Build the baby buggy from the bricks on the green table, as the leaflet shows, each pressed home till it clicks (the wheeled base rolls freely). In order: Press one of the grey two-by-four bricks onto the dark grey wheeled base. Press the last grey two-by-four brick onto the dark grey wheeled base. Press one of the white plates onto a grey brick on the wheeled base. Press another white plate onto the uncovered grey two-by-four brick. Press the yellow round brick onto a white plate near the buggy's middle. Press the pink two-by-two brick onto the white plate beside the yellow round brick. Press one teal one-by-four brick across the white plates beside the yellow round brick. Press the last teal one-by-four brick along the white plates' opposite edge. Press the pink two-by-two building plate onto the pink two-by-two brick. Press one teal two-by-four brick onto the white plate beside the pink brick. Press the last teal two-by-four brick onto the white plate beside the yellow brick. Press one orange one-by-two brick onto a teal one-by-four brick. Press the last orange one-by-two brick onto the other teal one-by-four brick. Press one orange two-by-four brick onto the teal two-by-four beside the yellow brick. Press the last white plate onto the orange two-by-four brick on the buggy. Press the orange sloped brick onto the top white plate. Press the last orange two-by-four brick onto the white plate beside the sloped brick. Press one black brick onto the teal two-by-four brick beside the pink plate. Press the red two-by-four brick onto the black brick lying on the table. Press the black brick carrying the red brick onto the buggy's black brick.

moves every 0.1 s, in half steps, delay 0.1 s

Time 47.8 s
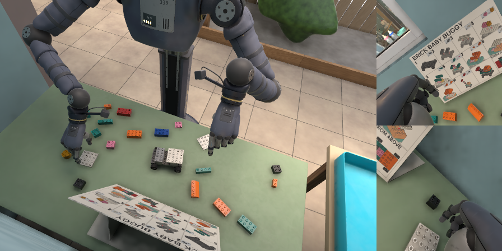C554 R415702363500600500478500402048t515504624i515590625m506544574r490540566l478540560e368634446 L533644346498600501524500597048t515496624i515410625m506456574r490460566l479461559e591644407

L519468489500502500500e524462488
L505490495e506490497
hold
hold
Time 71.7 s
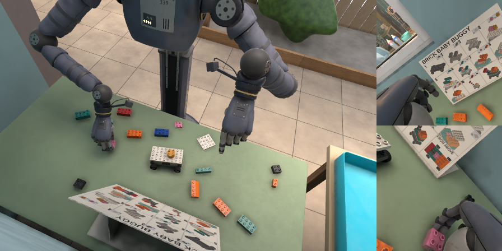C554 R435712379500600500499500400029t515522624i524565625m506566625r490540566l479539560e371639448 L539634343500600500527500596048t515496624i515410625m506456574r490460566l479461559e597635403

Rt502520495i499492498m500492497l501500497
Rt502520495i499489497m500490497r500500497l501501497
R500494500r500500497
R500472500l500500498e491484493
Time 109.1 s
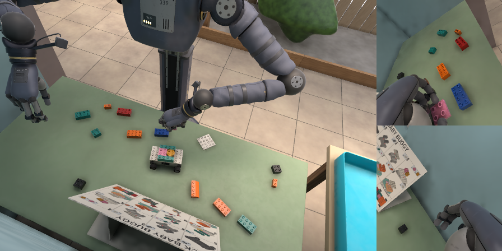C554 R406634359500600500507500400045t515517624i524576625m506577625r490541566l479539560e353597446 L499691389500600499600500501016t518475607i517433608m506455563r490458556l478458551e601628402

L471488405500510500500e457498446
L472498409500510500500
L479514428500510500500
L487524456500508500500
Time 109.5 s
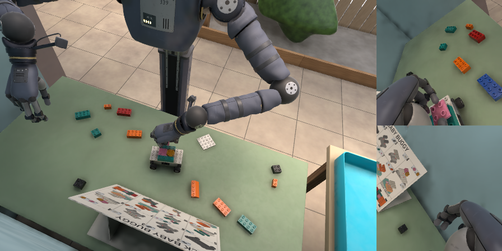C554 R406634359500600500507500400045t515517624i524576625m506577625r490541566l479539560e353596446 L493690369500600500600500493016t518475607i517433608m506455563r490458556l478458551e592628390

L495520479
hold
hold
hold
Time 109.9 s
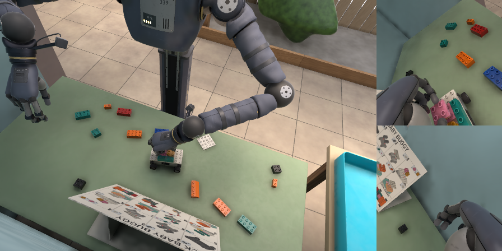C554 R406634359500600500507500400045t515517624i524576625m506577625r490541566l479539560e353596446 L492693365500600500600500491016t518475607i517433608m506455563r490458556l478458551e588630388

L498510498506504499500
L498520498512506498500
L498518498510506498500
L500510500
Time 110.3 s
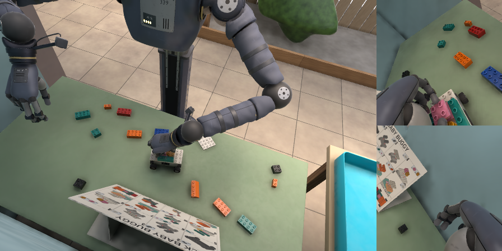C554 R406634359500600500507500400045t515517624i524576625m506577625r490541566l479539560e353596446 L492696365501600505599499488016t518475607i517433608m506455563r490458556l478458551e586631387

L500508500t499489495i502512496r500499500
L500512500
L500508500
hold
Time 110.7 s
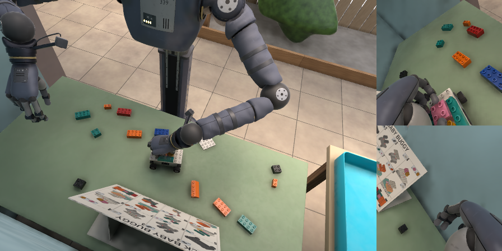C554 R406633360500600500507500400045t515517624i524576625m506577625r490541566l479539560e353596446 L491697365501600506599500487016t518475607i517433608m506455563r490457556l478458551e585632387

hold
L502510500
L502516500
L502520500
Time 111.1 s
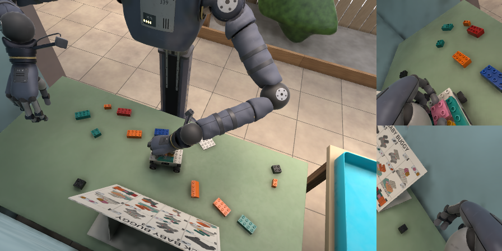C554 R406634360500600500507500400045t515517624i524576625m506577625r490541566l479539560e353596446 L491697365501600505599500487016t518475607i517433608m506455563r490457556l478458551e585632387

L502522500
L504526501
L506530501t500490496i502513495
hold
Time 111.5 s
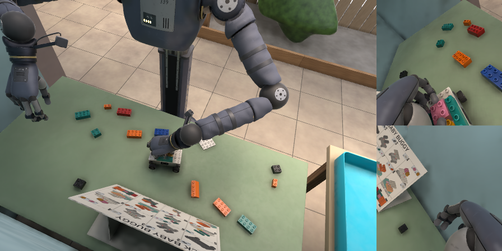C554 R406633360500600499507499400045t515517624i524576625m506577625r490541566l479539560e353596446 L491698365500600505599501487016t518475606i517432607m506455563r490457556l478458551e585633387

hold
hold
R498518511500510500500t500496500i500505500m500504500 L506512501t500493499i502510497
R494538527500520500500t500487500i500513500m500513500 L506498501t500498500i501504499
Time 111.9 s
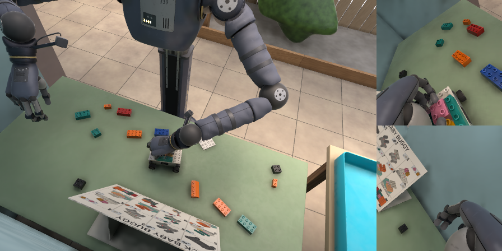C554 R406634360500600499507499400045t515517624i524576625m506577625r490541566l479539560e353596446 L491698365501600505599500487016t518474605i517432608m506455563r490457556l478458551e584633387

R493554544502530500500t500479500i499520500m500521500 L504494501t500501500i500499500
R490562554502536500500t500482500i499517500 L500494502t499502499i499497500
R489568560500538500500 L500486502t499504500i499496500
R487570561500536500500i500503500 L500480500t499504500i499495500m500501502r500501502l500501501
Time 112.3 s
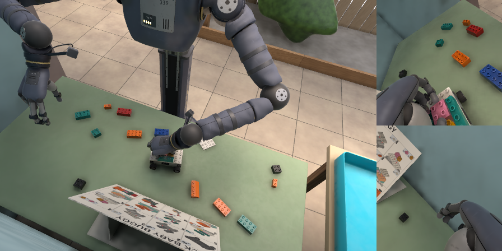C554 R404646370500600500483500401085t515497624i523597626m506597625r490541566l479539560e352600452 L492697365501600506599499487018t518476605i517431608m506455563r490457556l478458551e585632387

R487570559500536500500e497516531 L500474498t499503501m500501506r500503503l501502503
R489570558500538500500e499516522 L499468496500498500500m500502507r500501503l501502506
R489568558500538500500 L501460496500492500500t500501501i500499500m500501507r500501506l500500504
R489568560500538500500 L503454491498484500500m500500506l500501503
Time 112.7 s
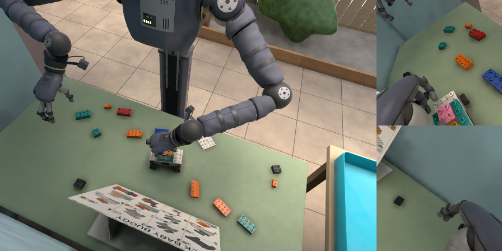C554 R402659381500600500460500408088t515495624i523598626m506598625r490541566l479539560e352604459 L491692364501600505599499487023t517479606i517427608m506457568r490459559l478460554e586630386

R489570560500538500500 L507442483498476500500t500501500l500500502
R489570558500538500500 L510434474498468500500r500500502
R489570558502538500500 L511434468498464500500r500500502l501500502
R489570558502538500500 L512434464500464500500r500500502
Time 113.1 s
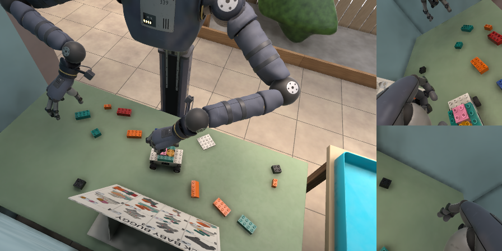C554 R399674394500600499436499423088t515495624i524598626m506598625r490541566l479539560e353610463 L493680361500600504600500505024t517480606i517426608m506457574r490459564l478460558e590626386

R489570558500538500500 L512434462500466500500
R489570558500538500500 L512436462498466500500
R489568560500538500500e511530506 L514436459498464498500l500500501e509472491
R489566558500536500500 L514436459498464498500
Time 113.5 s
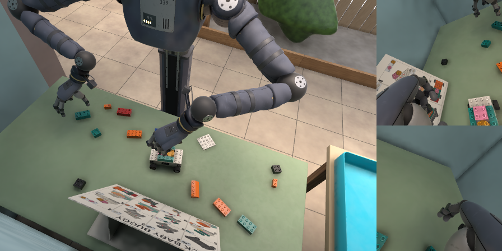C554 R397691408500600500415500447088t515495624i524598626m506598625r490541566l479539560e355617466 L496664352499600503594500534024t517480606i517426608m506457574r490459566l479461559e593620386

R491556548500530500500 L514436459498464498500
R493542535502524500500 L514438461498464498500
R497522519 L514436461498464498500
R499508504500504500500 L512436460498466500500
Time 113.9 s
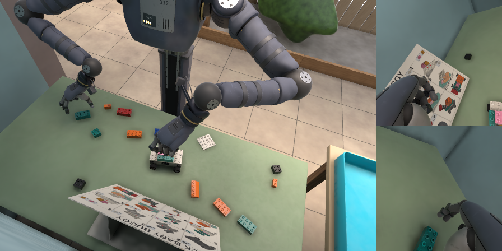C554 R395702418500600500406500466088t515495624i524598626m506598625r490541566l479539560e357623467 L499651343499600501582500558024t517480606i517426608m506457574r490459566l479461560e594615384

L512436460500466500500
L514438459500466498500
L511448468500470498500
L506462477498478498500
